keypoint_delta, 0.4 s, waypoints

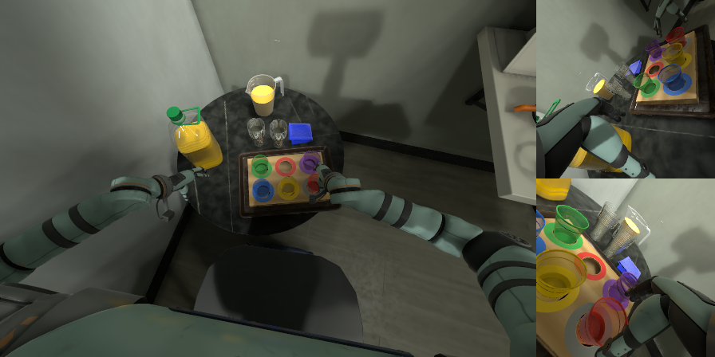R 153 634 221, 0 100 0, -12 0 99, 81, tips 12 -8 104, 18 86 105, 3 87 106. L -266 555 178, 0 100 0, -56 0 -83, 81, tips 13 10 103, 18 -89 104, 3 -89 105. Base. Head 9 50. Camera 1158, -5 94 34, 100 5 0

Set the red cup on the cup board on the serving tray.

R499524499501501501501501501t500500501i500500500m500499500 L500500500 B500500500
